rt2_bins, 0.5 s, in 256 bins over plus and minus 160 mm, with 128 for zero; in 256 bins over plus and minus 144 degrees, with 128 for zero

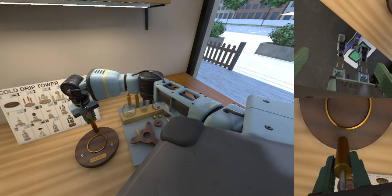R 612 -158 127, 0 0 -100, 10 100 0, 24. L 328 159 404, 0 0 -100, 0 -100 0, 110. Base. Head -50 38. Camera 155 -66 556, 51 -60 -62, -77 -64 0

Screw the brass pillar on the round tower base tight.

0 131 128 134 128 128 129 167 128 128 128 128 128 128 0 128 128 128 128 128
